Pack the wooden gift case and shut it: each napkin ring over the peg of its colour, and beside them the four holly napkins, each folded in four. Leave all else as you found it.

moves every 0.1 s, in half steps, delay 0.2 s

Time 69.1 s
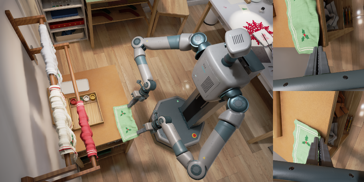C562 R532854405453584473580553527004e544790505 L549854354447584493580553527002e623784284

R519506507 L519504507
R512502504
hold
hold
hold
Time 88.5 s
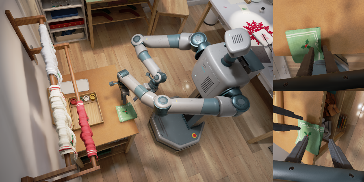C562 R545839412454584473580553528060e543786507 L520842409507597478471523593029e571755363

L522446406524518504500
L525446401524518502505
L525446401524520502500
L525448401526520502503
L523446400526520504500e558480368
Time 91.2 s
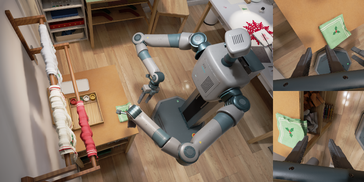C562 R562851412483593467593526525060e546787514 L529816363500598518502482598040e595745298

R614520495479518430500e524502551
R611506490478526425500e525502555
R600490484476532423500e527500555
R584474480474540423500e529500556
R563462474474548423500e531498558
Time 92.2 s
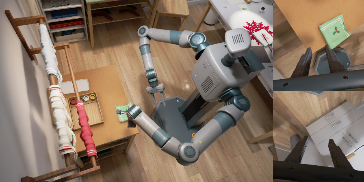C562 R591847405538556427572432485060e558787536 L529817363500598518502482598040e595745298

R405474496482572448500e531492544
R391486508486572453500e530492541
R387496520489570458500e528492537
R387508532492568464500e527494533
R394514541495562471500e523492530
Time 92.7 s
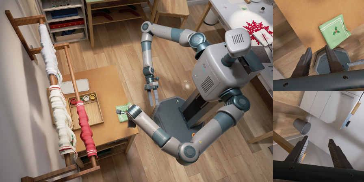C562 R572842405512536407528409469060e564785545 L529817363500598518502482598040e595745298

R403518547496556475500e520492526
R413518548497548479500e517494519
R428518545499540484500e513494516
R445514536500532490500e510496512
R463510526501522494500
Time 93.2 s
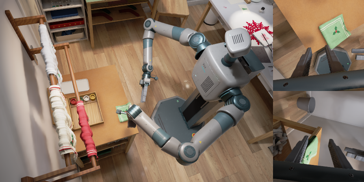C562 R553845413484533407499406467060e569783551 L529817363500598517502482598040e595745298

R481506515501512496500
R493502507500506498500
hold
hold
hold
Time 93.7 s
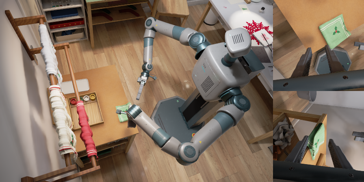C562 R546848418474534410490406467060e570783552 L529817363500598517502483598040e595745298

hold
hold
R503498496
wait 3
R503498496500502500500 L504492490498504502500
R503500494500506502503 L503486482495508503503
R504504488498512502500 L503474468488514508500
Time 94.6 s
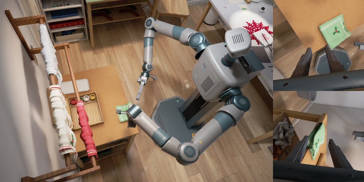C562 R546848418474534410490406467060e570783552 L529817363500598517502483598040e595745298

R503506484498518502500 L504462454484522512500
R503510482498522502500 L503452444479526515500
R503510482497526504504 L502450439477530516504
R503512484497526504500 L500448437475530516500
R503512484497526504500 L500448437475530516503
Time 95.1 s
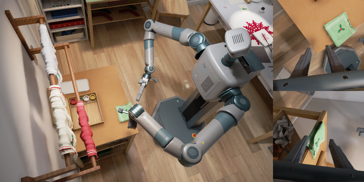C562 R546849415464532412488405470067e568788548 L529810355495600508516493598047e598738295

R503510484497526504500 L500446437475530516500
R503510482495526503504e499552457 L500446437475530516500
R503510482495526503500 L500446437475530516500
R503510482495526503500 L500444439475530516504
R503510482498526502500 L500444439475530516500
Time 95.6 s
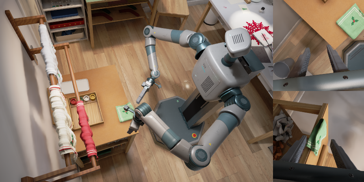C562 R547852412448529420485404475071e568798540 L529799342483598493537513592050e604730290

R503510484498528502504 L500444439475530516500
R503512484497528504500 L500444439475530516500e541466472
R503512484497526504500 L500444439475530516504
R505512485495526503500 L500444441475530516500
R503510484495526503504 L500444441475530516500
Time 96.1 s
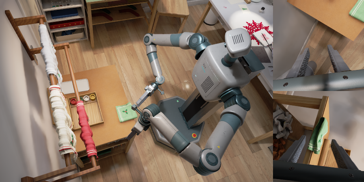C562 R547855408431526432482403481075e572810531 L528787328467592480554536576058e612723284

R504510487495526503500 L499446445477530516500
R504510487498524502500 L499448447477528514503
R504508490498520502500 L499458457482522513500
R503504492498514502500 L499468469486516510500
L500482486
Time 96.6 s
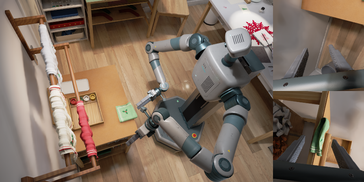C562 R547857405421523443481403486079e577821521 L527777318453584474563553557061e623719277

L501490494
hold
hold
hold
hold
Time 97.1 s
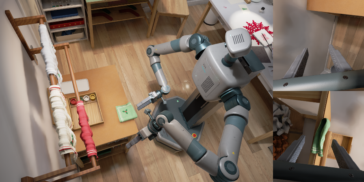C562 R547857404418522447481403488079e578823519 L527774314449582473564557552061e625719276

R500500502 L502498502
Re490498496 L501498504
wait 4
R498498500500502500500
R492498497
R485498491500506502500
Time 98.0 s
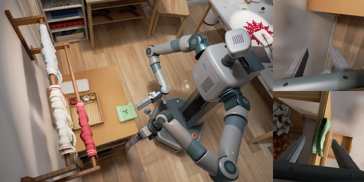C562 R547857404418522447481403488079e577823518 L527774315449582473564557552061e625719276

R476498486499508504500
R473498481497510504500
R469498481497510506500
R469498481497510504500
R471498481497508504500
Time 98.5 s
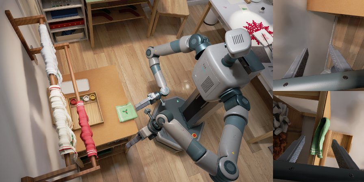C562 R542857401415520451483402490079e577825514 L527774315449582473564557552061e625719276

R476498486497508504500
R483498491
hold
R496498499
hold
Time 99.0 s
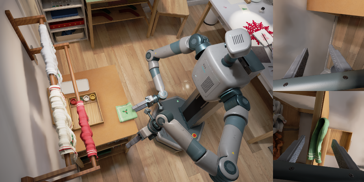C562 R537857398412517455484402492079e577827509 L527774315449582473564557552061e625719276

R500498500500500500492
hold
R502498500500500500492
hold
R502498502500500500492
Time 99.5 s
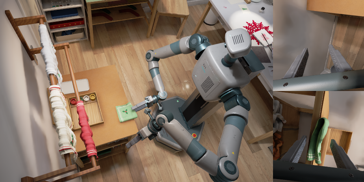C562 R537857398412517455484402492062e577827509 L527774315449582473564557552061e625719276

Re495496495
R502498502500500500492
hold
R502498500500500500492
hold
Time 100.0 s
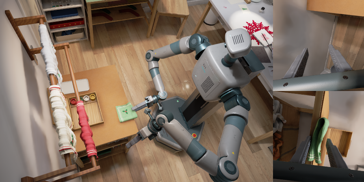C562 R537857398412518455484402492046e576826508 L527774315449582473564557552061e625719276

R502498500500500500492
hold
R500498500500500500492
hold
R500498502500500502492
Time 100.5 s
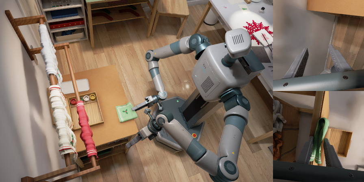C562 R537857398412518455484402492022e576826508 L527774315449582473564557552061e625719276

hold
R502500502500500500494
hold
R502498500500500500496
R502498500
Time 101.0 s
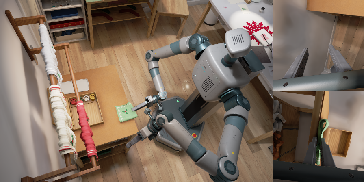C562 R537857398412518455484402492010e576826508 L527774315449582473564557552061e625719276

R502498500500500500496
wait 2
R500496502500500498500
R500492502501500496500
R496484499504500490500
R494476499504500487500
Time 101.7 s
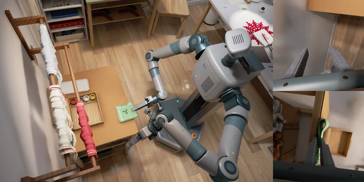C562 R537857398412518455483402492010e576826508 L527774315449582473564557552061e625719276

R492470499507500483500
R490466498508500479500
R488462496508500477500
R485460495508500475500e457466489
R481460493508500475500e454462486
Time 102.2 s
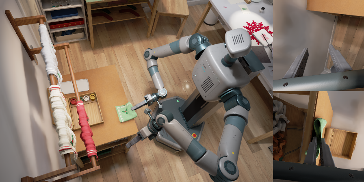C562 R535851397416532457471405488010e571822509 L527774315449582473564557552061e625719276

R475460492509500473500e450456484
R473458491509500471500
R471456491511500471500
R469456491511500471500
R469456491511500471497
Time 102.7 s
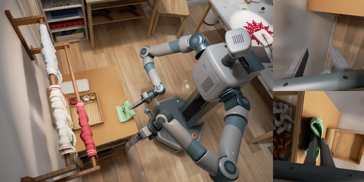C562 R529843396424550459453414482003e561814505 L527774315449582473564557552061e625719276

R469458491511500471500
R471458491509500471500
R471456491509500471500
R469454493509500471500
R465454492509500473500
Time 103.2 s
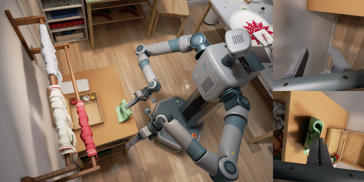C562 R523835394436568464436427476003e551803500 L527774315449582473564557552061e625719276

R459452493508500475500
R455452492508500477500
R451450492508500479500
R448450493507500481500
R446448493505500483500
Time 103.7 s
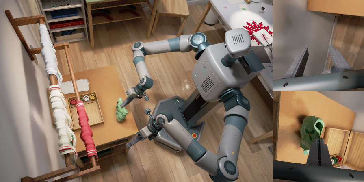C562 R514825392450580468424441472003e543792495 L527774315449582473564557552061e625719276

R450452496505500485500
R456458497504500487500
R468468497504500490500
R478476498501500492500
R490488500501500496500
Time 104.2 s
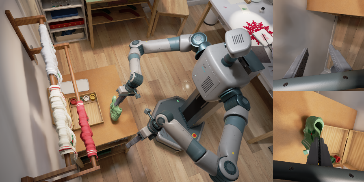C562 R503816390459587472418451469003e538782491 L527774315449582473564557552061e625719276

hold
hold
hold
hold
hold
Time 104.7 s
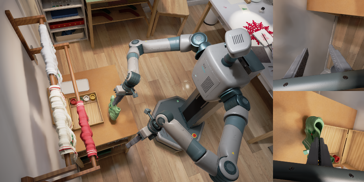C562 R502815390461587472417453469003e538781490 L527774315449582473564557552061e625719276

hold
R502498502
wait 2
R494498501
R482496501
R460496499500500502500
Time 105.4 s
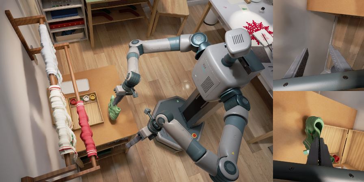C562 R502815390461587472417453469003e538781490 L527774315449582473564557552061e625719276

R438494498499500506500
R418492494497500508500
R404490494497500508500
R398490493497500508500
R396490493496500510500
